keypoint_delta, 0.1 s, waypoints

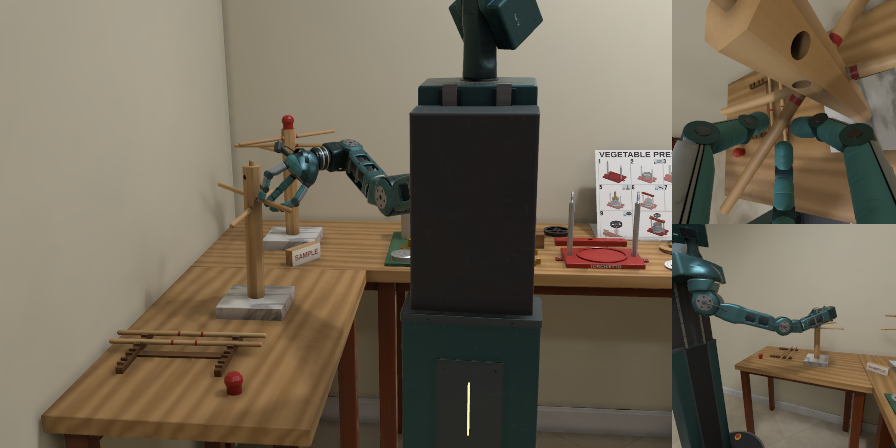R -178 483 1963, -71 64 -31, 50 76 41, 23, tips 0 -25 153, 14 8 149, -15 9 150. Base. Camera 778, -1 27 96, 100 3 0

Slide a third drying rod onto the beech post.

R500500499497494498504506504t500501500i505503502m496503501 B500500500
